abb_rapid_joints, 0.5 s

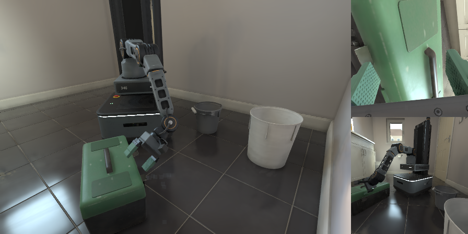R joints -21 86 57 -75 57 53, 648 58 213, 43 -71 -56, 19 -54 82, 94. Torso joints 21. Camera 1211 162 637, -91 8 -41, 9 100 -2
MoveAbsJ [-20.6,86.4,57.3,-75.5,56.9,53.0], vmax, fine, tool0;
g_MoveTo 94.0;
Set_torso [20.8];

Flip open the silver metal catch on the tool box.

MoveAbsJ [-19.7,95.1,41.9,-72.1,58.0,44.9], vmax, fine, tool0;
